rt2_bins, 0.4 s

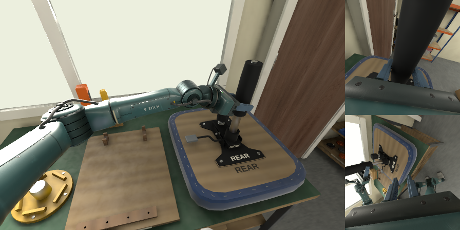R 406 -419 291, 34 54 -77, -33 -70 -63, 24. L 599 -127 258, 45 -83 -33, -88 -47 -1, 49. Base. Head 11 38. Camera 116 16 556, 77 15 -62, 19 -98 0

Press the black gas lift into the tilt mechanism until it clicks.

0 128 128 128 128 128 128 200 128 128 120 128 128 127 73 128 128 128 128 128
